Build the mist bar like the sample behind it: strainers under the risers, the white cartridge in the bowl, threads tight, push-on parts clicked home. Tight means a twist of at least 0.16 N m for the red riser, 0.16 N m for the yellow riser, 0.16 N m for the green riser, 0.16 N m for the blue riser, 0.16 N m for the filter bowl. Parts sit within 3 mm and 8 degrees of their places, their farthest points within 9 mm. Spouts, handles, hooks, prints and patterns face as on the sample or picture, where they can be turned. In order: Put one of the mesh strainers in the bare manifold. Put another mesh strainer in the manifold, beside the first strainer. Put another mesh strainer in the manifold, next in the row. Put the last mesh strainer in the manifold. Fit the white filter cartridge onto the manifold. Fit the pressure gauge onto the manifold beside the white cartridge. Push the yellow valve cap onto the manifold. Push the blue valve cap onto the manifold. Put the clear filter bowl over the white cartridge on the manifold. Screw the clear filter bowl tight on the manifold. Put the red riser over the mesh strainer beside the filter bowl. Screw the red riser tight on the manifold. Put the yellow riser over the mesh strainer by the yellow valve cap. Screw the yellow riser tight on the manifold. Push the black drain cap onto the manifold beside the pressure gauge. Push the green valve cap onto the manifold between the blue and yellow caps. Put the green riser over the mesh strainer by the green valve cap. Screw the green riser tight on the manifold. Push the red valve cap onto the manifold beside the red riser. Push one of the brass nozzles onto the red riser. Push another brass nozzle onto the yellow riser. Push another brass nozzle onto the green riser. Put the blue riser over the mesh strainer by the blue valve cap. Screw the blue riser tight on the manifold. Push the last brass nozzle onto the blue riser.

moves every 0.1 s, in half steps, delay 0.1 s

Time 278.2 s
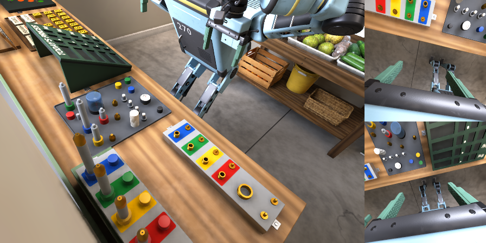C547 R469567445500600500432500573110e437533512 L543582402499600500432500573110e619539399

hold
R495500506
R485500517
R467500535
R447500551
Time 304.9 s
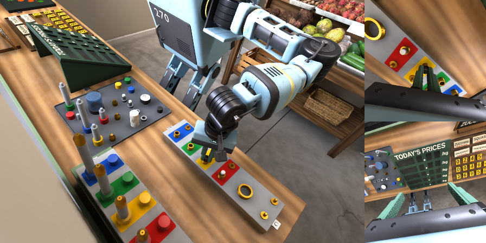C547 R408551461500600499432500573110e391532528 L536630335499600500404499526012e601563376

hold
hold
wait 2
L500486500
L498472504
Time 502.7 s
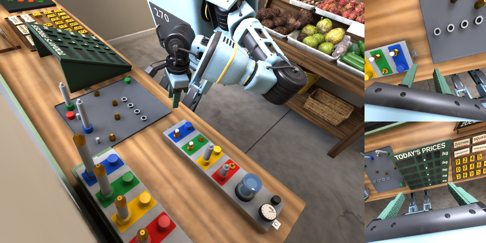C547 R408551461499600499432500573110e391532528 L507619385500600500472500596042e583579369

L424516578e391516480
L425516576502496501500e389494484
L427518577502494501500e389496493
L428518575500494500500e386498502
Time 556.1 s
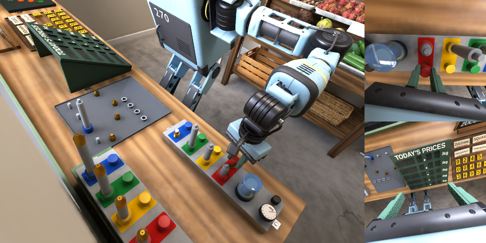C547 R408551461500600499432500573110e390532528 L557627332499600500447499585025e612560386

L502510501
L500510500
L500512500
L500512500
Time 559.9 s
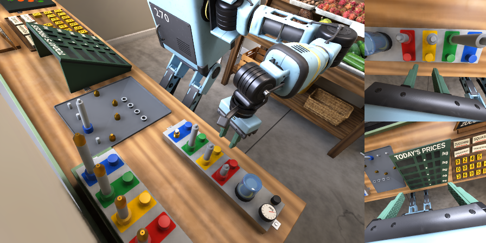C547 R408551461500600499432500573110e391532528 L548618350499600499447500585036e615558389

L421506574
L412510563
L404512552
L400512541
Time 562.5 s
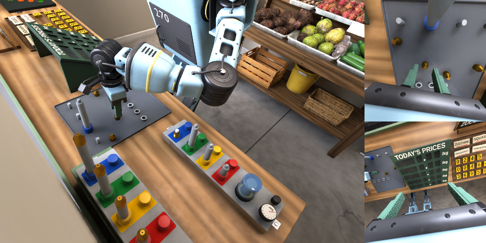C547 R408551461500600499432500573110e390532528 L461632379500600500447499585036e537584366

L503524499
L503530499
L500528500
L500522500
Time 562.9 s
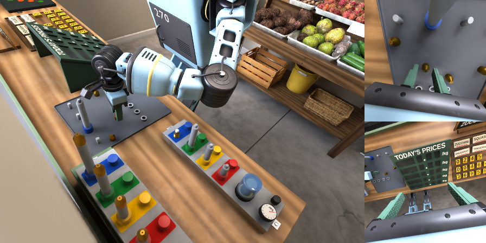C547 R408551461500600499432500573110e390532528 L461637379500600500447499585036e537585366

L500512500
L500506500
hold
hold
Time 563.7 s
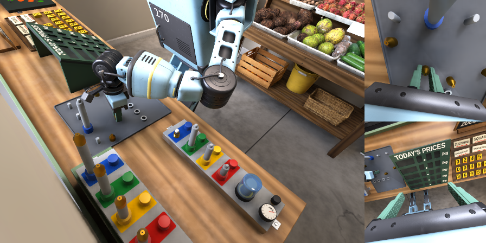C547 R408551461500600499432500573110e390532528 L461640379500600500447499585019e537587367

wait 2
L501488498
L505476494
L519462476
L536456456
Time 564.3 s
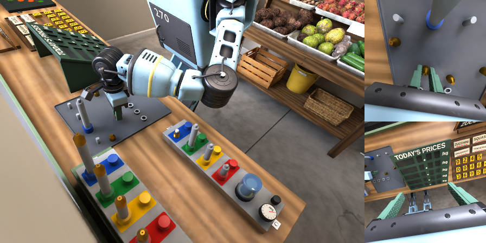C547 R408551461500600499432500573110e390532528 L462636378500600500447499585019e538586366

L549454440
L559458434
L565460430e566468489
L569464432e569466493
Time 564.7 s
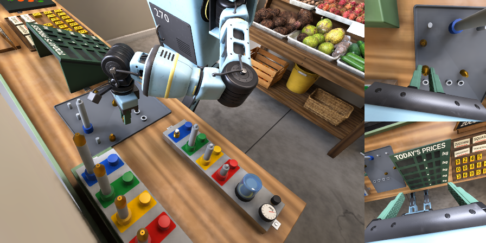C547 R408551461500600499432500573110e390532528 L475626363499600500447499585019e552579363

L571466435
L573466436
L577468438
L578468439
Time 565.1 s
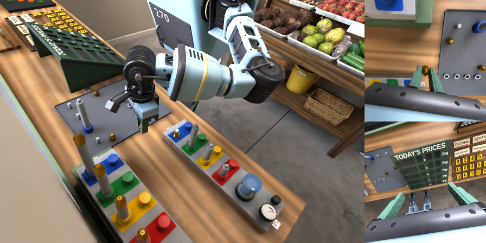C547 R408551461500600499432500573110e390532528 L491619349499600500447499585019e566574363

L580470444
L584472446
L586474450
L589474453
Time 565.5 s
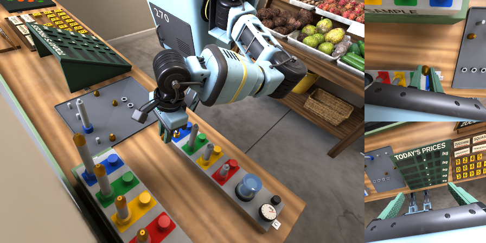C547 R408551461500600499432500573110e390532528 L509612338499600500447499585019e580570366

L590476456
L591478459
L593482462
L596488466
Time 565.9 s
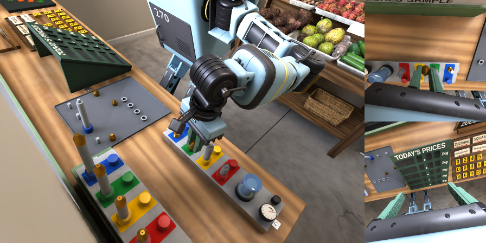C547 R408551461500600499432500573110e390532528 L528608329499600500447499585019e592567371

L597500469
L590512474
L560524484
L531530491
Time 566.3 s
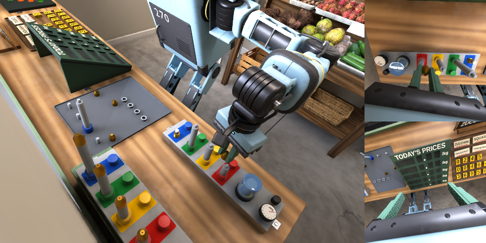C547 R408551461500600499432500573110e390532528 L545609324499600500447499585019e600564376

L510526498
L503516499
L500508500
L500504500
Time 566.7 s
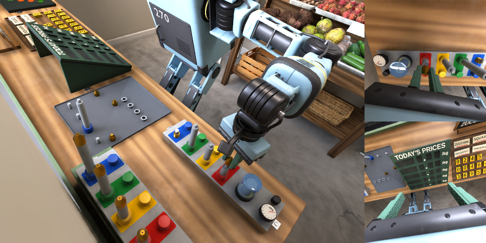C547 R408551461500600499432500573110e390532528 L548614323499600500447500585019e603564378

hold
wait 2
L500502500
hold
L500500500
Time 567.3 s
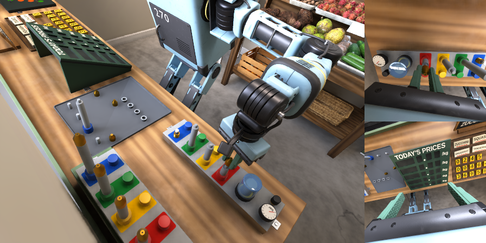C547 R408551461500600499432500573110e391532528 L547614323499600500447500585019e603564378

hold
hold
L499502502
L497504501
L500508500
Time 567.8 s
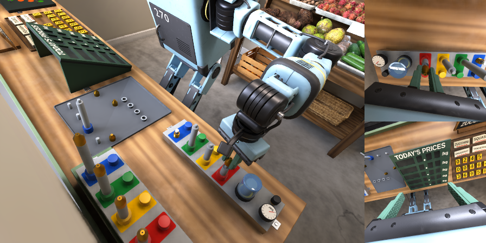C547 R408551461500600499432500573110e391532528 L547615324499600500447500585019e603564378

L500510500
L500510500
L500512500
L500512500
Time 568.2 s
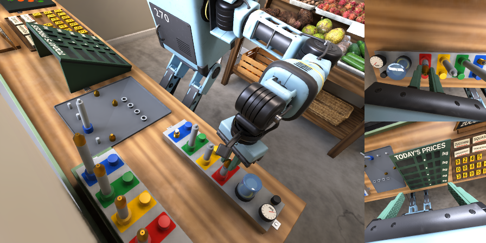C547 R408551461500600499432500573110e390532528 L547617323499600500447500585019e603564378

L500514500
L500518500
L500522500
L500524500
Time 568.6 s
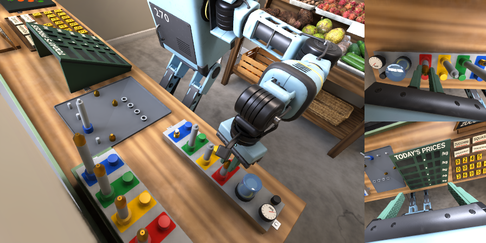C547 R408551461500600499432500573110e391532528 L547618323499600499447500585019e603564378

hold
L500522500
hold
hold
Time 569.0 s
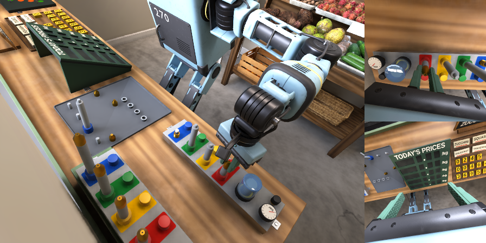C547 R408552462500600499432500573110e390532528 L547618323499600499447500585019e603565378

hold
L500524500
L502526501
L502526501
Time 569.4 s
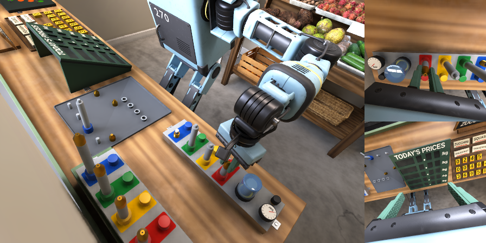C547 R408551462500600499432500573110e390532528 L547619323499600499447500585019e603565378

hold
hold
L500512500
L499506502
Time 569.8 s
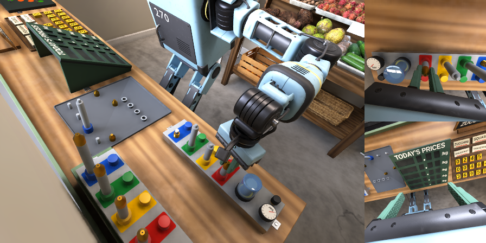C547 R408551462500600499432500573110e390532528 L547620323499600499447500585019e603565378

L499502502
L499496502
hold
hold
hold
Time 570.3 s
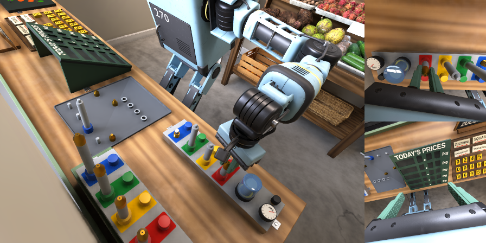C547 R408551461500600499432500573110e391532528 L547620323499600500447500585019e603565378

L500498500
hold
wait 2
L499500502500500500511
hold
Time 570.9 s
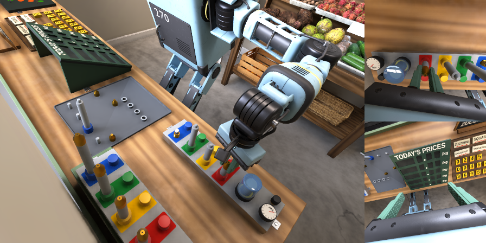C547 R408551461500600499432500573110e391532528 L547620323499600500447500585019e603565378

hold
hold
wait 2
L500486500
L500468500
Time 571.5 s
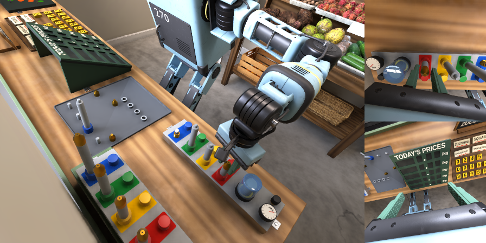C547 R408551461500600499432500573110e391532528 L547618324499600500447500585030e603565378

L497442501
L495424504
L480414517
L462418530500500500506
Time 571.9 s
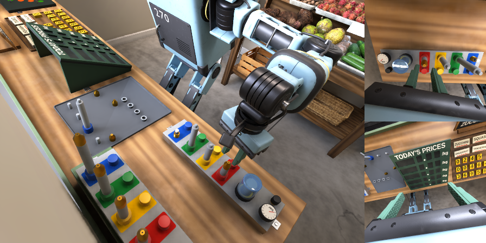C547 R408551461500600499432500573110e391532528 L546603325499600500447500585030e601563377

L441440544
L426468557
L420496564
L419514566
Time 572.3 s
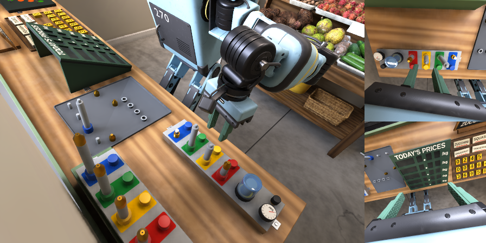C547 R408551461500600499432500573110e390532528 L531595337499600499447500585036e595565373

L420526564
L421532563e455512479
L421534563e450512479
L421532563
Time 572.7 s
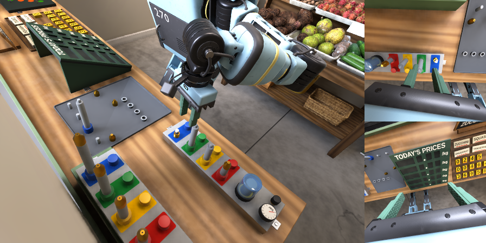C547 R408551461499600499432500573110e391532528 L514601350500600500447500585036e586568368

L421532563
L421532563
L421534563
L421534563502502501500
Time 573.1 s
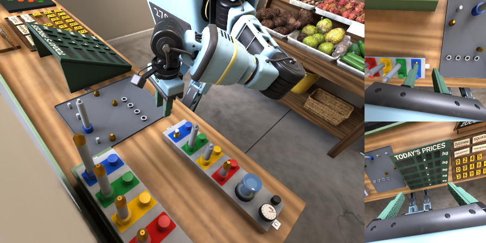C547 R408551461500600499432500573110e391532528 L497608364500600500447500585036e572573364

L421532563e422520489
L421532563
L421534563
L422536564
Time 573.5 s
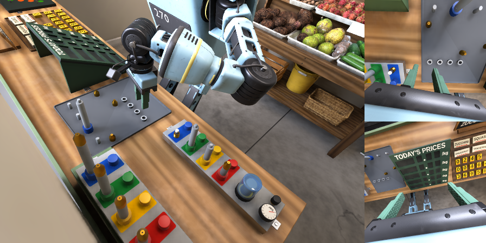C547 R408551461500600499432500573110e391532528 L480616377500600500448499585036e554578363

L423538562
L423538562
L424540560
L429542556e425520524
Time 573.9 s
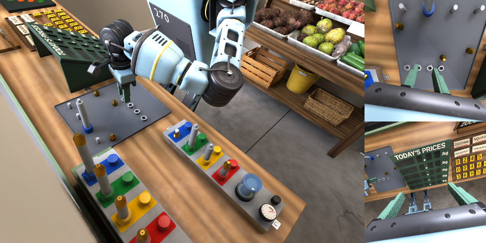C547 R408551461499600499432500573110e391532528 L463624390500600501448499585036e535585367

L447538542
L468530527
L487522512
L497512501
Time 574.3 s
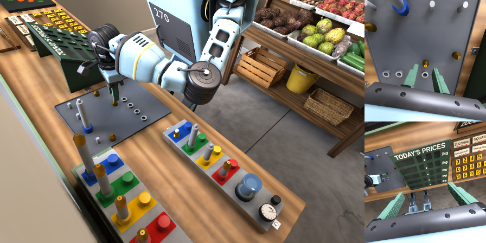C547 R408551461500600499432500573110e391532528 L455630397500600501448499585036e527587370

L500508500
L500506500
hold
hold
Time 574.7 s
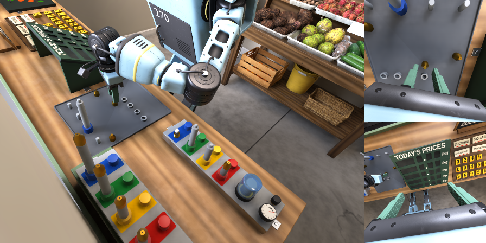C547 R408551461500600499432500573110e390532528 L455632397500600501448499585036e527588370

hold
L501512498
L501526498
L501534498
L500532500
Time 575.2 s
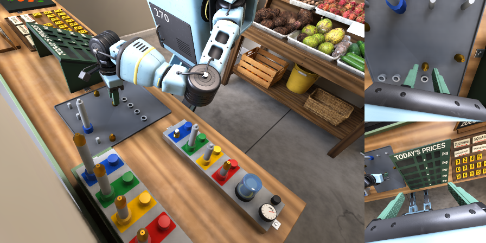C547 R408551461500600499432500573110e390532528 L455636396500600501448499585036e528590371

L500522500
L500512500
L500506500
hold
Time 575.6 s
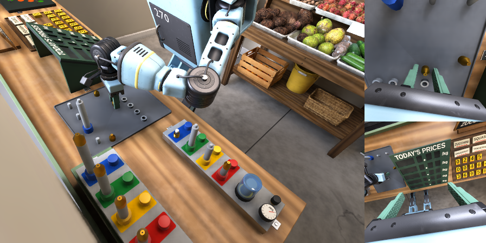C547 R408551461500600499432500573110e390532528 L455640396500600501448499585036e528592371

hold
L500500500500500500475
hold
hold
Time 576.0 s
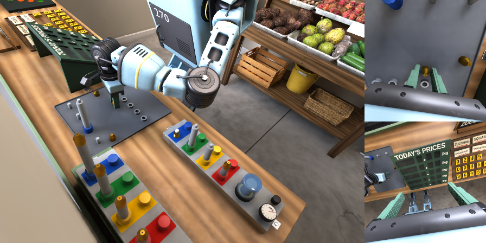C547 R408551461500600499432500573110e390532528 L455640396500600501448499585019e528592371

hold
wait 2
L500486500
L504472497
L515452488
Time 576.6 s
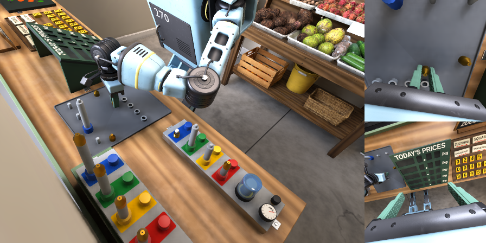C547 R408551461500600499432500573110e390532528 L455638396500600501448499585019e528591371

L532438476
L551432461e549460474
L563438451
L570444446
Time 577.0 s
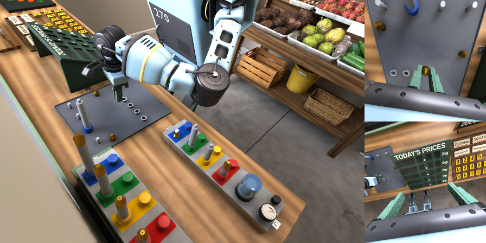C547 R408551461500600499432500573110e390532528 L463625390499600500448499585019e538584366

L576450444
L577456443
L578460441
L578462439
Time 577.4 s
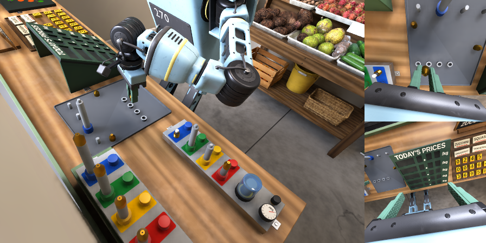C547 R408551461500600499432500573110e390532528 L480615378499600501448499585019e556578363

L578464439
L578466439
L580468440
L581470438e575470516
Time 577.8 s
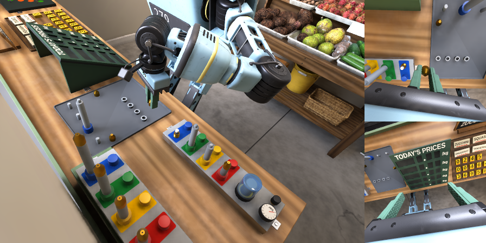C547 R408551461500600499432500573110e390532528 L494608367499600501448499585019e569574364

L581474438e573470520
L581476438
L581478438
L582482436
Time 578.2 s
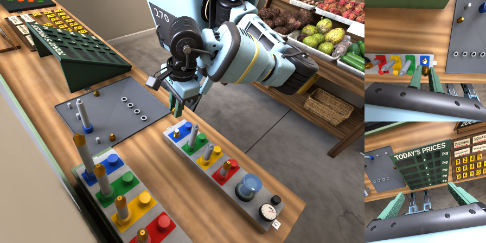C547 R408551461500600499432500573110e390532528 L514602352499600501448499585019e588567369

L582490436
L580506440
L573522445
L549532462
